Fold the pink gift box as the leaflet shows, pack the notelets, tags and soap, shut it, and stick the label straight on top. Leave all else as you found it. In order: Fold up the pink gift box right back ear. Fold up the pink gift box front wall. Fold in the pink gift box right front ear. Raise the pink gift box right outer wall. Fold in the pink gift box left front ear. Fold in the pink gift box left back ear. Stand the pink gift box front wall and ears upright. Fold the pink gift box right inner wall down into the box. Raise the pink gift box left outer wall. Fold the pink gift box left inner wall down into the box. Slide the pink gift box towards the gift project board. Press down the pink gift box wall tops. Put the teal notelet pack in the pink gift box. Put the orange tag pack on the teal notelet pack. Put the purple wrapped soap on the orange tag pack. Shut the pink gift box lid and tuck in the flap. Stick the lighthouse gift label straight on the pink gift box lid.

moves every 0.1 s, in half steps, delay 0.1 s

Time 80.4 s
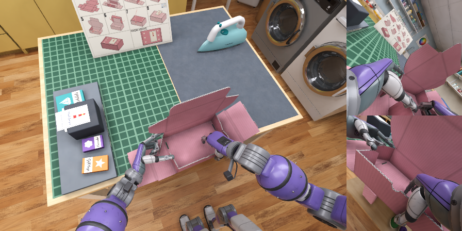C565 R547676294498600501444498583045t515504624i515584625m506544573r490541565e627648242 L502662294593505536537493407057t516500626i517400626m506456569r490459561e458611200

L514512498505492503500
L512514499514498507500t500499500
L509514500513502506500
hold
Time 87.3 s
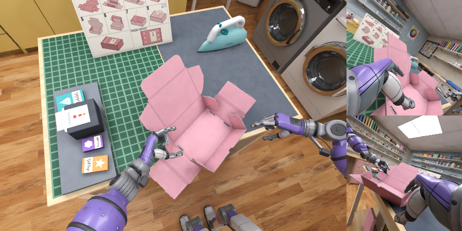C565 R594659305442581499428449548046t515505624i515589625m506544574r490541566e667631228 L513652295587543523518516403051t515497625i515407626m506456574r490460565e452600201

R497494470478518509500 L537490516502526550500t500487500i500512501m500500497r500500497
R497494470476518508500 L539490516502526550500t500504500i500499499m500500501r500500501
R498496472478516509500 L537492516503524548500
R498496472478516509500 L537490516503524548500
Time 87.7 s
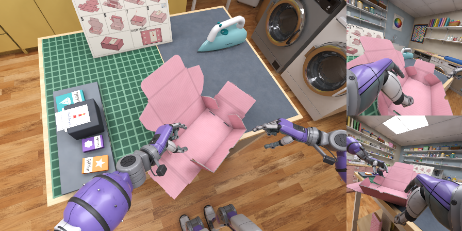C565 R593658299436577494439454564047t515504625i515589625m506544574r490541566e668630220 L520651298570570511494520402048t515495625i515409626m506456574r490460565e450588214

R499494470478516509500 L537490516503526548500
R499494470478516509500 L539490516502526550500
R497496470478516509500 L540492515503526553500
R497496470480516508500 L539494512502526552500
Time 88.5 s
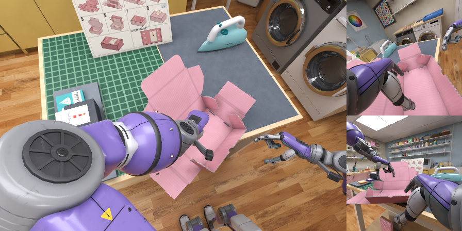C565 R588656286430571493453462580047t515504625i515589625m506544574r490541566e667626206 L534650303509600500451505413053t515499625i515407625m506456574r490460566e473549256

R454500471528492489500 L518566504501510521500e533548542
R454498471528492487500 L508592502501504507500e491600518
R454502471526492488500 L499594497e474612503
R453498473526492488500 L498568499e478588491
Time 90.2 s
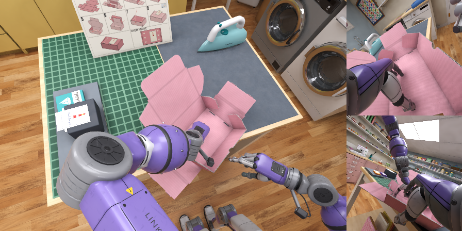C565 R566657273446581521434443549047t515504625i515589625m506544574r490541566e654630195 L536676303500600500445500416053t516499624i515407625m506456574r490460566e472577258

R491502505 L475508492500520500500i501500501e487494489
R491502505 L473508491500520500500t496501500
R491502505 L472508493500520500500t495502499i501502500
R491500505 L472508493500520500500i501500500
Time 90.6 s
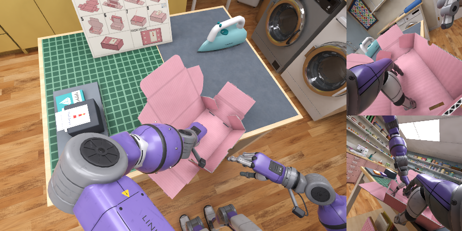C565 R564657274446581521434443549047t515504625i515589625m506544574r490541566e652632196 L532676302500600500434500424053t518498625i515404626m506456574r490460566e471574257

R491502505 L474508494500520500500t497496500i500505501m500500499r500500499
R491502505 L474506494500520500500t498494501i499509501m500500497r500500497
R491502505 L474506494500522500500t498496501i499508501
R491502505 L474508494500522500500t498500500i500505500m500500497r500500497
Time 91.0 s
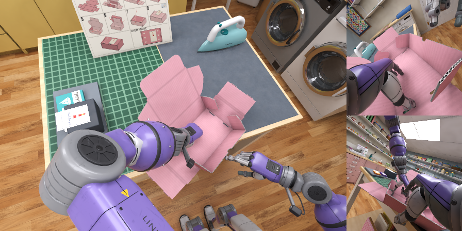C565 R562658275446581521434443549047t515504625i515589625m506544574r490541566e650633196 L527676301500600500424500434048t518494625i515406626m506456572r490460564e471571257

R489502504 L476508495500520500500t497503500m500500497r500499498
R489502504 L474508494500520500500t496505500m500500498
R490502506 L475508492500522500500t496506500i500501500
R493502505 L477508493500518500500m500500501r500501501
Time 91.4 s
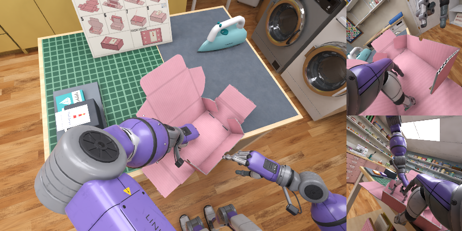C565 R560658275446581520434443549047t515504625i515589625m506544574r490541566e647635197 L523676300500600500416500446045t519493625i515409625m506456569r490459562e471569258

L485508495500510500500i500499500m500500502r500501502
hold
Lt497505499m500500502
Lr500500501
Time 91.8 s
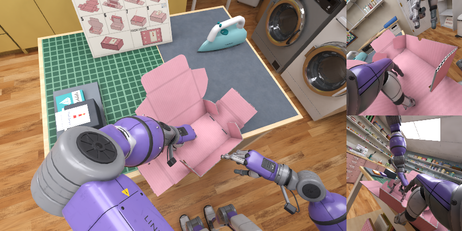C565 R560658276446581520434443549047t515504625i515589625m506544574r490541566e647635197 L521676300500600500413500452047t518494625i515408625m506456571r490460563e470569257

R500500504499500497500 L497506496497500501500
R505496518496496489500 L501496498493500505500m500500501r500500501e504496502
R509494531493494481500 L504488502490500511500i500501500m500500502r500500502e512484508
R514492536493494477500 L505480504489500514500t500501500i501500500e516476512
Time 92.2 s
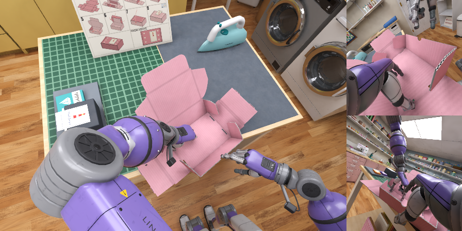C565 R560658278449584518430447549047t515504625i515589625m506544574r490541566e645638201 L521676299498600497412497452052t515498624i515407625m506456573r490460564e471568257

R518494542492492471500 L501480512491500514500i500499500e509484509
R519492552488488465500 L490484524e498502499
R517496557486490460500 L484490537e494518495
R511506554485496457500 L484496543e492528494
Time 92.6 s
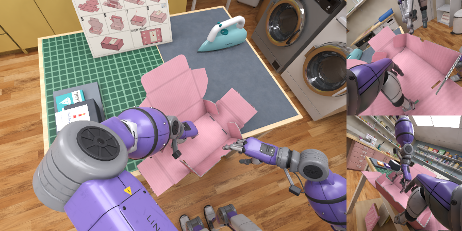C565 R565657287468594509418467547047t515504625i515589625m506544574r490541566e641645221 L520672303491599493413488452053t515499624i515407625m506456574r490460566e471567258

R504522542486500455500 L487506536e495534497
R497532534486504455500 L490512524e500530500
R496536522491506464500 L496514513e504520502
R500540504495504482500 L498520504e505518503
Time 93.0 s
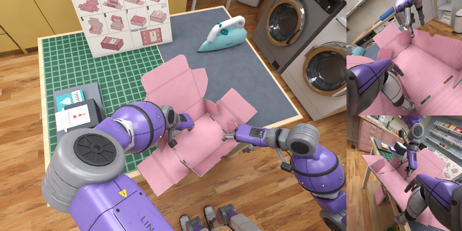C565 R566662295498600500413499549047t515504625i515589625m506544574r490541566e633647238 L517673310491599493413488452053t515499624i515407625m506456574r490460566e471573257

R507542490 L500518500e503516504
R511536486 Le502506501
R511528487
hold
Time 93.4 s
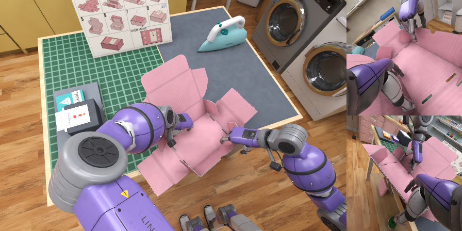C565 R568670294503600498414503550047t515504625i515589625m506544574r490541566e635647234 L517675310491599493413489452052t515499624i515408625m506456574r490460566e471575257

hold
Li500498500
hold
Re509498509
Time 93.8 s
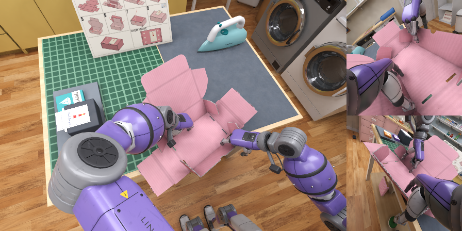C565 R568671293503600498414503550047t515504625i515589625m506544574r490541566e636647233 L517675310492599493413489452052t515499624i515408626m506456574r490460566e471575257

R499500502e530492526
Re543484539
Re550478544 Li501497499
R499500497500502500500e544478537
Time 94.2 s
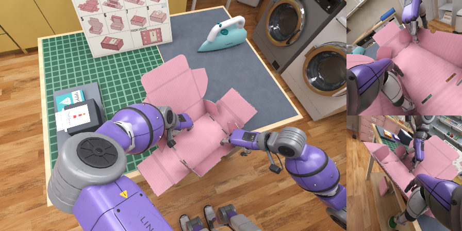C565 R568671293503600499414503550047t515504625i515589625m506544574r490541566e643644240 L517675310492599493413489452052t515499624i515408625m506456574r490460566e471575257

R500502478500510500500e524490501
R496500458500518500500 Li500497500
R488500452499522502500
R481500462500522500500
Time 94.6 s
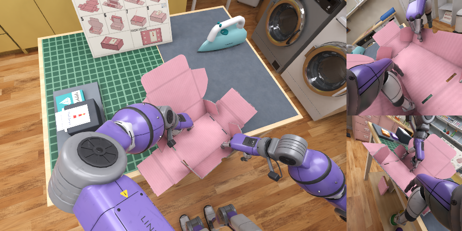C565 R567671287503600498420503559048t515504625i515590625m506544574r490541566e645644235 L517675310492599493413489452053t515499624i515407625m506456574r490460566e471575257

R476500471500522500500
R474500472500522500500
R474500472500522500500i500499501
R475500473498522499500
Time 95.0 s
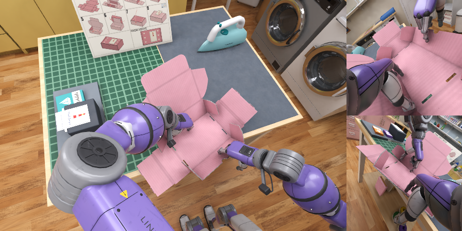C565 R562671280502600498430503571048t515504625i515591625m506544574r490541566e637647227 L517675310492599493413489452053t515499624i515407625m506456574r490460566e471575257

R484500483498514499500 Li500496500
Ri500498500
Ri500497500
hold
